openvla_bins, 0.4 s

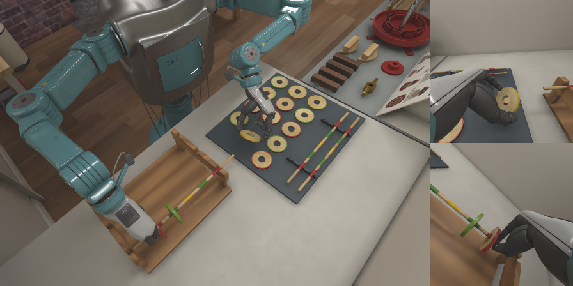R -154 216 637, 7 55 83, 71 56 -43, 0, tips 16 37 124, 16 56 125, 6 44 67. L 112 -31 797, -31 86 40, -87 -42 24, 41, tips 15 -8 124, 15 -84 126, 6 -43 67. Base. Camera 742, -7 -56 -83

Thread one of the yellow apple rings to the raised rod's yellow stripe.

128 128 128 128 128 128 0 128 128 128 128 128 128 128 128 128 112 148 102 66 121 178 69 128 128 128 128 128 128 128 128 128 128 128 128
